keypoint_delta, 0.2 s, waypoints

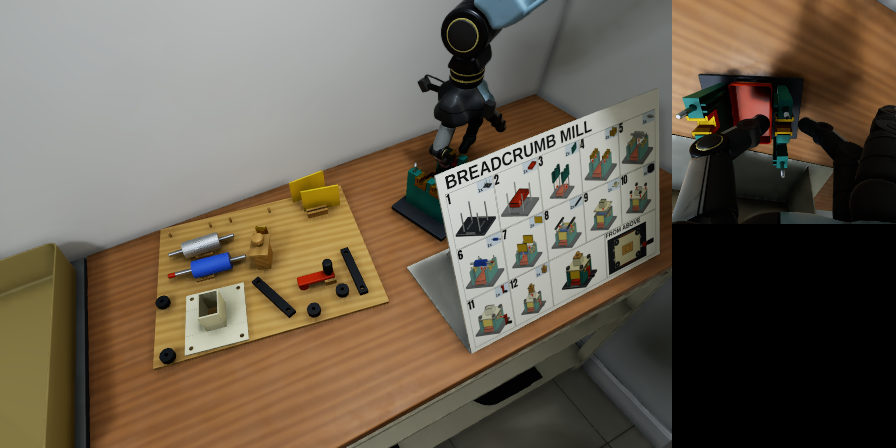R 221 545 684, 5 100 6, 74 -8 67, 38, tips 0 -32 176, 30 121 160, 0 30 178, -30 121 160. Base. Camera 653, -6 74 67, 100 8 0

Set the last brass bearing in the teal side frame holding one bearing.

R500500500503500503497500497t500500500i500502497m500500500r500503497
